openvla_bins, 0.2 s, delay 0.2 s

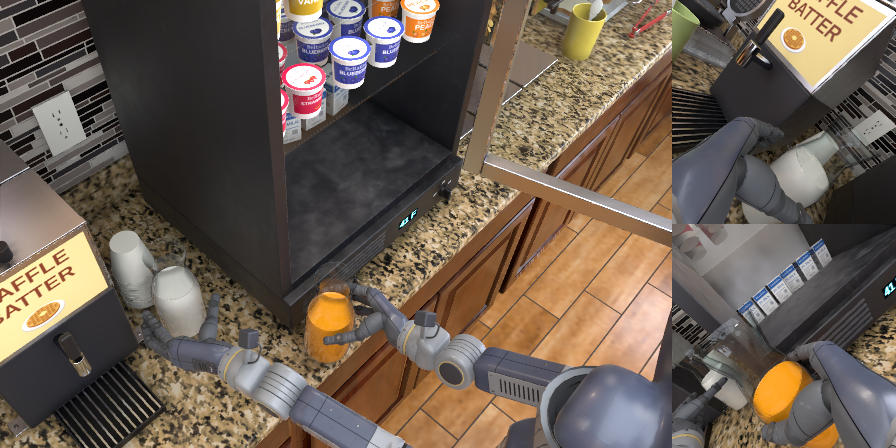R -11 160 1093, -97 19 17, -4 -77 64, 77, tips 14 3 124, 22 95 126, 5 95 125, -12 95 122, -27 90 109. L -265 146 1086, -35 -63 69, 94 -25 24, 96, tips 15 12 123, 21 -106 124, 4 -106 125, -13 -107 122, -28 -104 102. Camera 1051, 2 -64 -77

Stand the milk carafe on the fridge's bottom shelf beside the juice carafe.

128 128 128 128 128 128 164 128 128 128 128 128 128 128 128 128 128 128 128 128 128 128 125 121 138 128 128 128 255 128 125 129 128 131 129 128 131 128 128 131 128 128 130 130
